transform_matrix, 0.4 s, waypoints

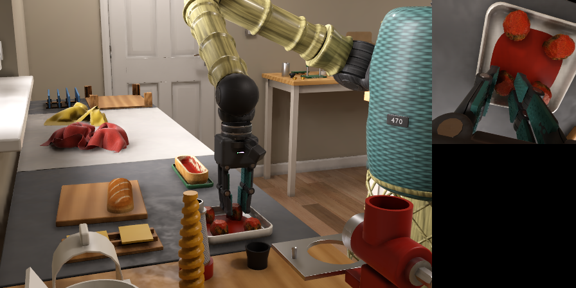R 691 -68 40, 1 -1 -100, 93 -37 1, 27. Base. Camera 1354 693 420, -61 -76 -24, -78 63 0
matrix: 0.371 0.929 0.007 0.691 0.929 -0.371 -0.006 -0.068 -0.003 0.009 -1.000 0.040; gripper: 0.027
base: 0.000 0.000 0.000

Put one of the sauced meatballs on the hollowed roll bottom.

matrix: 0.371 0.929 0.008 0.688 0.929 -0.371 -0.007 -0.077 -0.004 0.010 -1.000 0.080; gripper: 0.026
